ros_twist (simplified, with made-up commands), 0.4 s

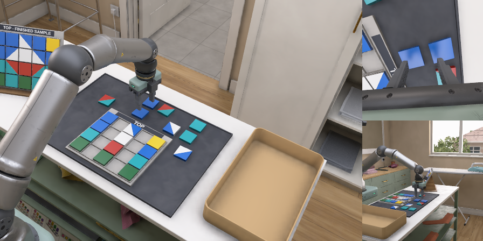R 683 30 910, 0 0 -100, 98 -18 0, 54. Base. Camera -135 -557 1818, 63 33 -70, 53 -85 7

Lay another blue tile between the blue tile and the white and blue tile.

twist: {linear: {x: 0.096, y: 0.010, z: -0.023}, angular: {x: 0.00, y: 0.01, z: 0.52}}
gripper: {position: 0.054}
cmd_vel: {linear: {x: 0.000, y: 0.000}, angular: {z: 0.000}}
